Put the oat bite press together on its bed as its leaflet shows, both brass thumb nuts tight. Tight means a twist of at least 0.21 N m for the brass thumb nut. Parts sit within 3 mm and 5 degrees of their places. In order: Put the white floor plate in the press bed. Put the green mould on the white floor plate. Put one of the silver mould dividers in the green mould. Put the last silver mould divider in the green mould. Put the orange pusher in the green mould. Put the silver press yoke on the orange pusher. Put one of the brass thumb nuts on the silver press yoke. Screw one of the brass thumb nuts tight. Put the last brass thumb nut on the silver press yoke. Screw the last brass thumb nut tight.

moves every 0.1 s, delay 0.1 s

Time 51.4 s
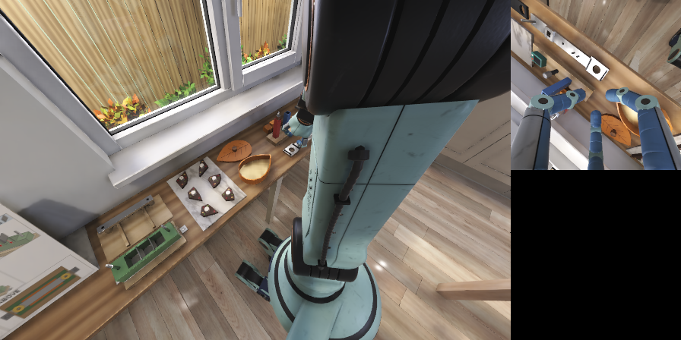C554 R540614380504590544430534438036t500473646i522513645m478513646e520508284

R487487548508496501500t500503499i496498499m504497498
R487493549510496501500t500499501i500500501m500500501
R487496549510497501500i502501501m497502501
R487498550503497500500
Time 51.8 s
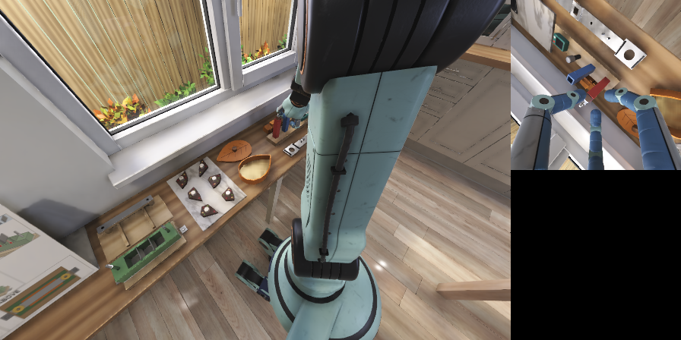C554 R535610402501584555432541439034t500474646i521512646m479512646e521510296

R487500551493497499500
R487507550486497499500
R489516548481498498500
R491528540478498497500
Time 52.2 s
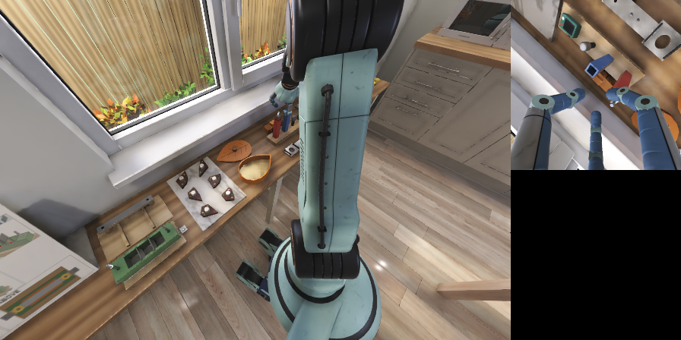C554 R530614423501593537436529429038t500473646i523513646m477514646e522521320

R493536531479498497500
R495534521484499498500
R497526512490500499500
R499513505496500500500
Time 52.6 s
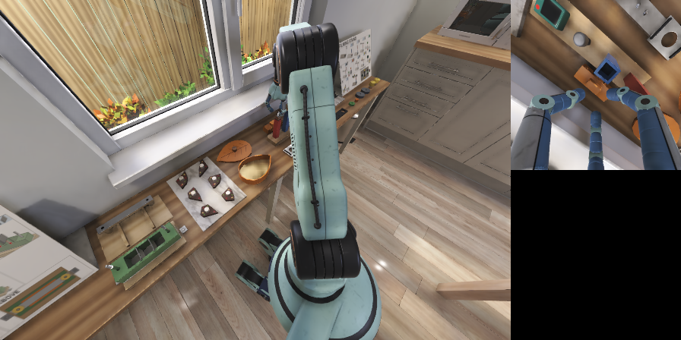C554 R528628432504599512438512423038t500473646i523513646m477514647e523539341

hold
R500500500500500500500
hold
hold
